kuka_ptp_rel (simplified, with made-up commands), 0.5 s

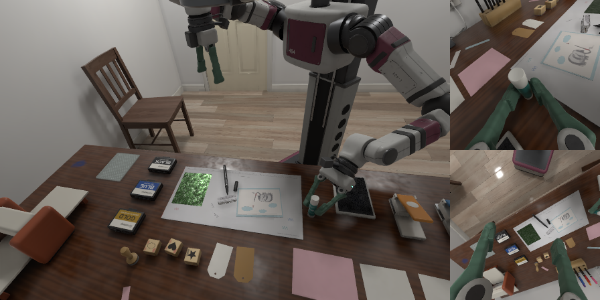R joints 109 3 13 -156 115 -155, 525 35 1095, 0 0 -100, 0 100 0, 100. L joints -13 59 104 -144 33 26, 441 414 788, 82 8 -57, 10 -99 0, 21. Torso joints 675. Camera 778 627 1347, -30 -69 -66, -86 50 -13

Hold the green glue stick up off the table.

R: PTP_REL {A1 -2.28, A2 -0.61, A3 2.62, A4 1.58, A5 -0.97, A6 7.66}
R: GRIP(60.0)
L: PTP_REL {A1 0.70, A2 6.08, A3 3.03, A4 4.80, A5 2.88, A6 -3.18}
L: GRIP(0.0)
